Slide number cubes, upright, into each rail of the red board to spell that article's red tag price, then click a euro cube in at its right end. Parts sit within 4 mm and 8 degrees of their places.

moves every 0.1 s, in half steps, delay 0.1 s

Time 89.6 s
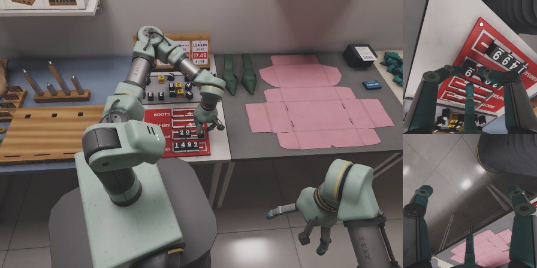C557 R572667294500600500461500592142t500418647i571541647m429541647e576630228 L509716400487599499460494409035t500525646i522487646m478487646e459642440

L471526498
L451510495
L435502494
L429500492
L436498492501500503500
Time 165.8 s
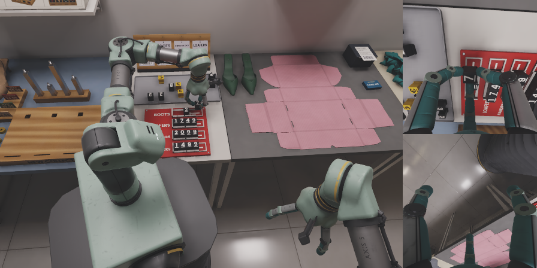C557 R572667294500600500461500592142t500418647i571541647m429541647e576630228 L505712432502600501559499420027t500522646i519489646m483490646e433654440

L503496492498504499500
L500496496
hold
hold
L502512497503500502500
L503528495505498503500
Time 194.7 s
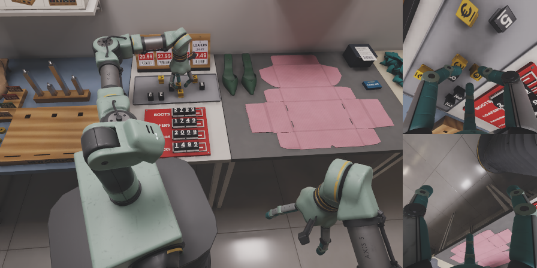C557 R572667294500600500461500592142t500418647i571541647m429541647e576630227 L483716467498600499599502484036t500526646i523487646m478487647e420652437

L488498519501466498500
hold
hold
hold
hold
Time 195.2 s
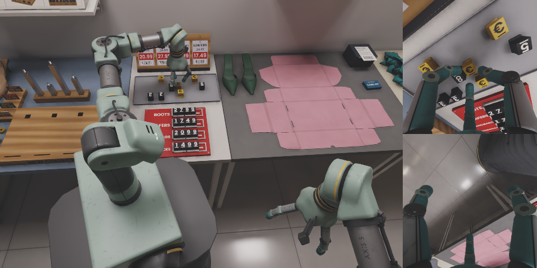C557 R572667294500600500461500592142t500418647i571541647m429541647e576630227 L480716471500600499600500510036t500526646i523487646m478487647e419652437

L499514497
L498530499503498499500
L498538499
L498534499
L499522497
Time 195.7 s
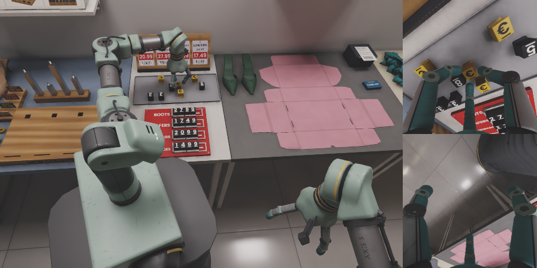C557 R572667294500600500461500592142t500418647i571541647m429541647e576630227 L480719472500600500599500510036t500526646i523487646m478487647e419653437

hold
hold
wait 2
Lt500495500i496502500m504503500
hold
Lm504503500
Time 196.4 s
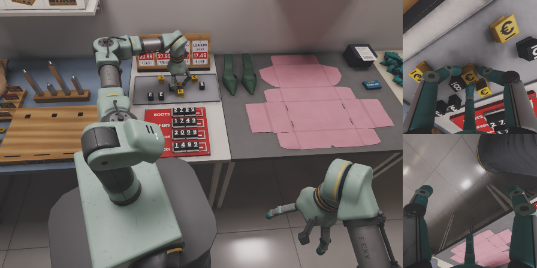C557 R572667294500600500461500592142t500418647i571541647m429541647e576630227 L480722472500600501599500511035t500525646i522487646m478487647e419653437

Lt500495500i496502500
Lt500495500i501500500m500500499
Lt500498499i496502498m505503498
Lt500495497i492505496m510505496
Li490506496m510506496
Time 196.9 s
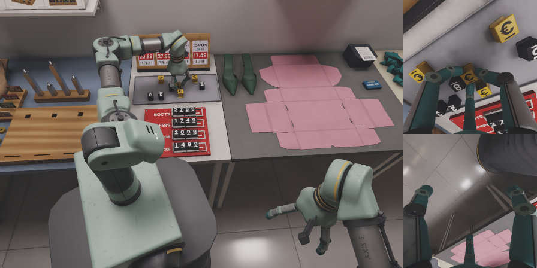C557 R572667294500600500461500592142t500418647i571541647m429541647e576630227 L481722472500600501599500511027t500519647i520489646m481489647e419653437

L499482497i491504497m509504497
L499458497
L502438489
L507436474m509503496
L517446444
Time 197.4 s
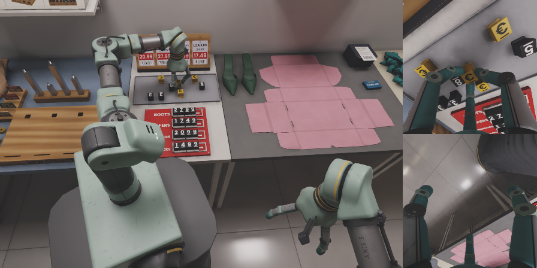C557 R572667294500600500461500592142t500418647i571541647m429541647e576630227 L481717471500600501599500511025t500519646i519490646m482490647e419652437

L527462413
L537476383499502502500
L545486363
L551494347
L553498339i490503496
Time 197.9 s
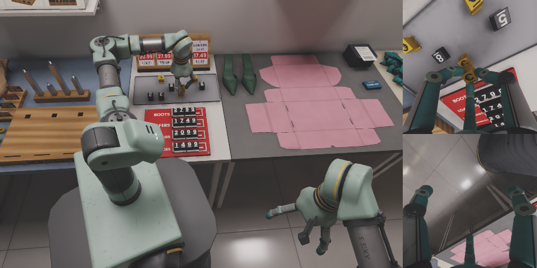C557 R572667294500600500461500592142t500418647i571541647m429541647e576630227 L487711453499600501599501510025t500519646i520490646m482490646e418651437

L553498337499500502500
L553500337
L552500338e592516519
L552500338499502502500
L552498338
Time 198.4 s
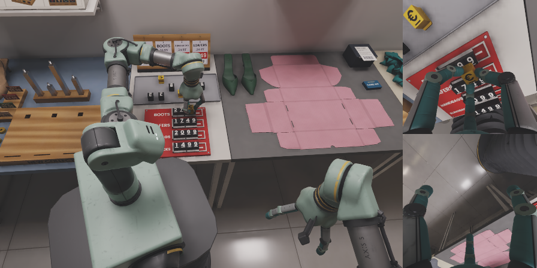C557 R572667294500600500461500592142t500418647i571541647m429541647e576630228 L498712423499600501600501510025t500519646i519490646m482490646e428654439

L553498337499502502500
L550498344
L546498358497500501500
L537498383
L526498412497500501500
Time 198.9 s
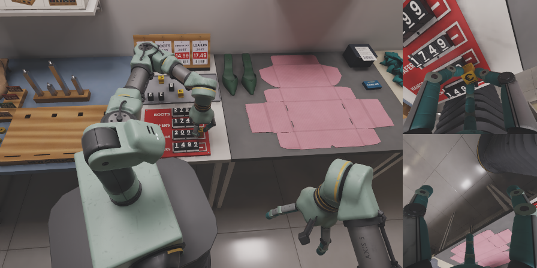C557 R572667294500600500461500592142t500418647i571541647m429541647e576630228 L508712394498600501600502509025t500519646i519489646m482490646e455658441

L515498443
hold
hold
Li490503496m510502497
hold
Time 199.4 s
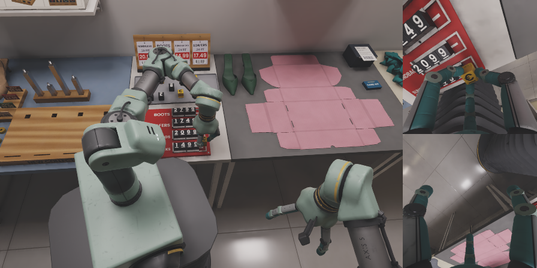C557 R572667294500600500461500592142t500418647i571541647m429541647e576630228 L511712385497600500600503509025t500519646i519489646m482490646e468661438

hold
L497514498
L495528497498498499500
L492540495
L491538496
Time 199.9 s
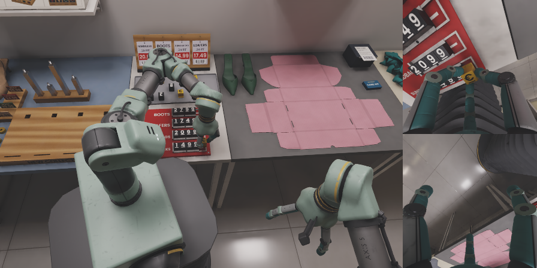C557 R572667294500600500461500592142t500418647i571541647m429541647e576630228 L510715384497600499600503509025t500519646i519489646m482490647e467662438

L492532497
L498526499
hold
Lt500497499i490502496m510503496
L498502499
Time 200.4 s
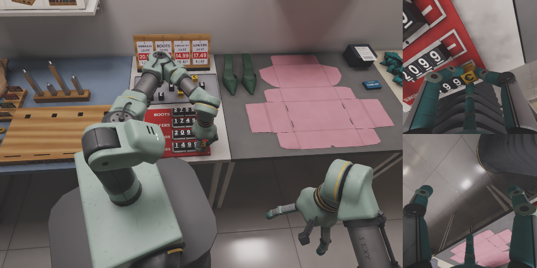C557 R572667294500600500461500592142t500418647i571541647m429541647e576630228 L510720384498600499600502509025t500519646i519489646m482490647e466666438

hold
Lt500498499
hold
Lt500495498i485504494m513504494
L498504499t500485493i475510487m524510487
L498510499t500476486i465516475m534516475
L498516499t500476486i464517474m535517474
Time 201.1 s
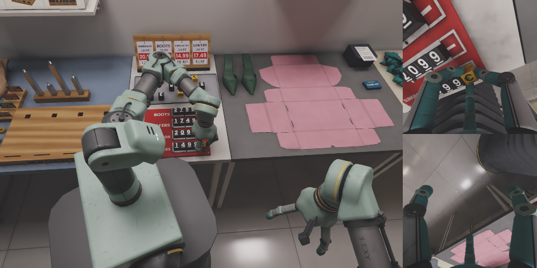C557 R572667294500600500461500592142t500418647i571541647m429541647e576630228 L510721384498600499600502509023t500517645i519489646m483490646e466666438

L497522498m535517474
L497528498
L497532498t500477486i467519476m533519475
hold
hold
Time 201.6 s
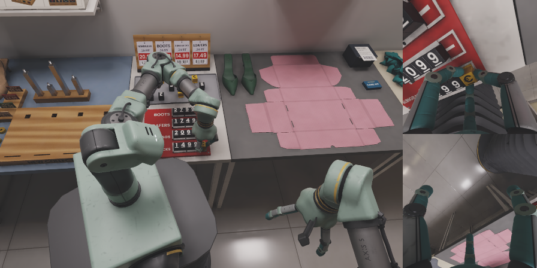C557 R572667294500600500461500592142t500418647i571541647m429541647e576630228 L510722384498600499600502510022t500515644i518490645m483490645e466667438

L496520500
L496512500
L494510498
hold
hold
hold
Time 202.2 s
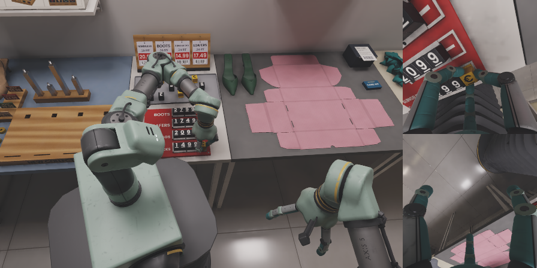C557 R572667294500600500461500592142t500418647i571541647m429541647e576630228 L510721384498600499600502510022t500516644i518490645m483491645e466667438

L497502498
L497494498
L497492498
hold
hold
hold
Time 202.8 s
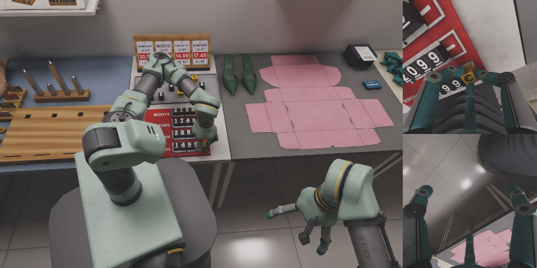C557 R572667294500600500461500592142t500418647i571541647m429541647e576630228 L510721384498600499600503509022t500516644i518491645m483491645e466666438

Lt500482490i474514484m526514483
Lt500493497i490505496m510505496
Lt500501500i500499500m499500500
Lt500502500i501499500m499499500
Lt500502499i502499499m498499499
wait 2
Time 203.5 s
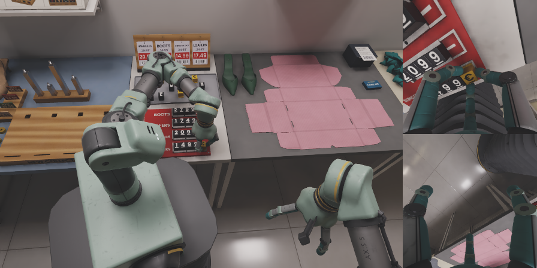C557 R572667294500600500461500592142t500418647i571541647m429541647e576630227 L510721384498600499600502509029t500520644i522489645m480490645e466666438

hold
L498494499
L498480499
L497464501
L493458515
L486464536t500501501i499500501m499499501
L476476568t500503501i499499501m498498501
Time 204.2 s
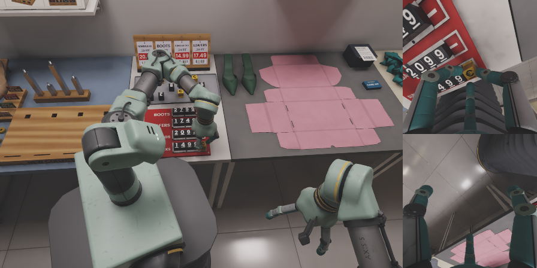C557 R572667294500600500461500592142t500418647i571541647m429541647e576630228 L510716385498600499600502509029t500520644i522489645m480490645e466664438

L465486599501498498500t500504502i500498501
L455494626t500504502i501498501m498498501
L449498646501496498500t500503501
L445500655
L443500659501496498500t500501500
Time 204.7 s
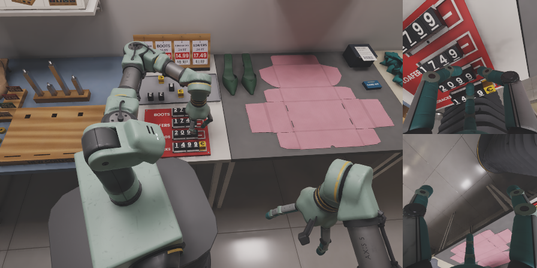C557 R572667294500600500461500592142t500418647i571541647m429541647e576630228 L503714406498600499599502511035t500525646i522487646m478488646e445658441

L443500659
L443500659503496499500
L443500659
L443500659503496499500
L446500646
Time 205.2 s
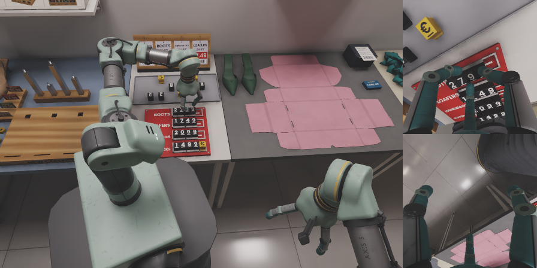C557 R572667294500600500461500592142t500418647i571541647m429541647e576630228 L492715436499600499599501513036t500526646i522487646m478488646e423653438

L454500627
L464500596
L474498566503498499500
L485496538
hold
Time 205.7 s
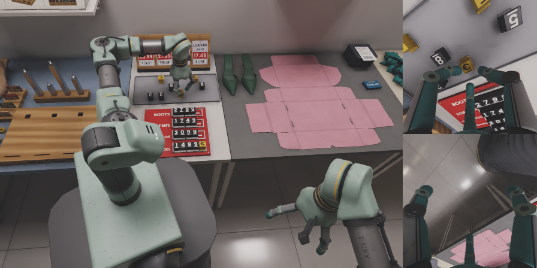C557 R572667294500600500461500592142t500418647i571541647m429541647e576630227 L484716458499600499599501514036t500526646i522487646m478488646e418652436

hold
hold
hold
L499516497501500498500
L499532497501498498500
L498542496
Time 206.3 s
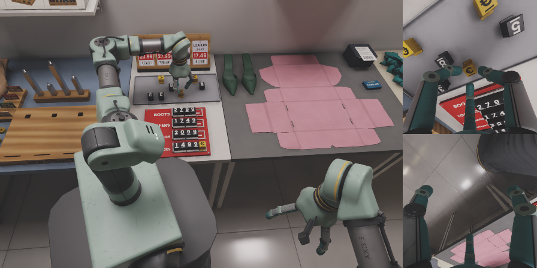C557 R572667294500600500461500592142t500418647i571541647m429541647e576630227 L484716460500600500599500515036t500526646i522487646m478488646e417652436

L498536496
L498522496
L499510497
hold
hold
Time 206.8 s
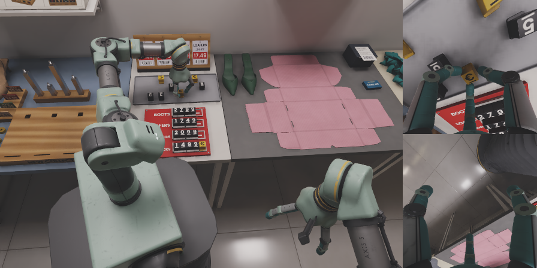C557 R572667294500600500461500592142t500418647i571541647m429541647e576630227 L484722460500600500599500516036t500526646i522487646m478488646e418653436

hold
Lt500496500i497502500m504502500
Li496502500
Lt500495500m504502500
Lt500496500i496502500m502501500
Lt500496500i501500500m500499500
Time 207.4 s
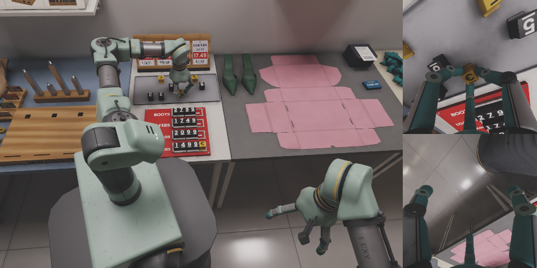C557 R572667294500600500461500592142t500418647i571541647m429541647e576630227 L484723460500600500599500516029t500521646i520489647m480489647e418653436

L499496497t500498500
Lt500498499i495503498m506503498
Lt500495497i490505496m510506495
L499492497t500497498i493504497m507505497
L499470497m506503498
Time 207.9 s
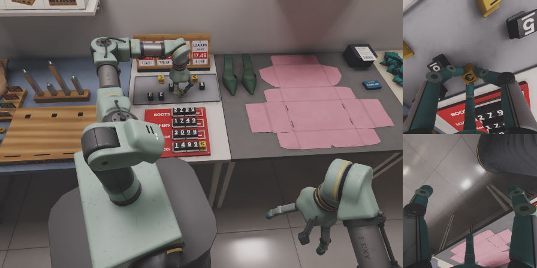C557 R572667294500600500461500592142t500418647i571541647m429541647e576630227 L484723460500600500599500516026t500519646i519490646m481490646e418653436

L500446496t500497499i494502498
L505436482m506502498
L512440463
L527456432500502500500
L538470403499504502500
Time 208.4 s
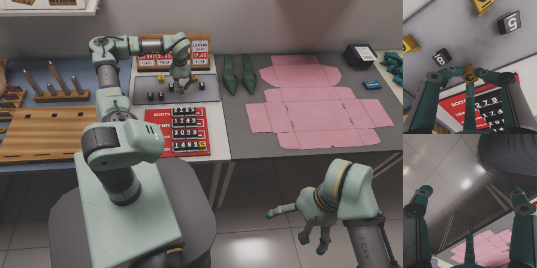C557 R572667294500600500461500592142t500418647i571541647m429541647e576630227 L485714457500600500599500516026t500519646i519490646m481490647e417652436

L550484378
L556492360499506502500
L560498351499506502500e574516519
L563500346501506503500e591518521
L563500346e610518518
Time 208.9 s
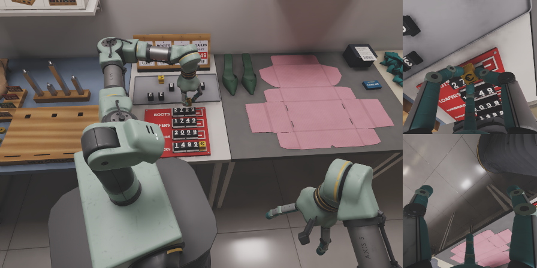C557 R572667294500600500461500592142t500418647i571541647m429541647e576630227 L495712434499600500599501512026t500519646i519490646m481490647e424653438

L561500346499504502500
L556498358499504502500
L548498374498504503500
L537498402499504502500
L527498432
